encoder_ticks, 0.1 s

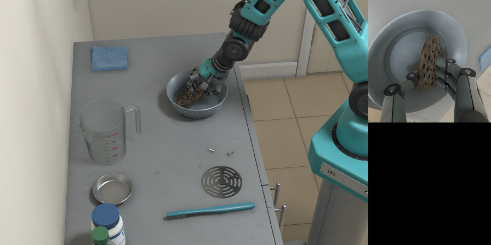R joints 74 31 131 0 -11 0, 150 -449 66, 13 -46 -88, 25 -84 48, 17, tips 0 -16 120, 19 16 123, 0 15 123, -19 16 122. Camera 1166 346 1248, -54 -45 -72, -64 77 -1
2885,2396,3543,2053,1927,2051,17,0,-16,120,19,16,123,0,15,123,-19,16,122

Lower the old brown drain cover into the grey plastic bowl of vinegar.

2887,2401,3540,2051,1932,2050,50,0,-41,120,19,28,123,0,28,123,-19,28,123
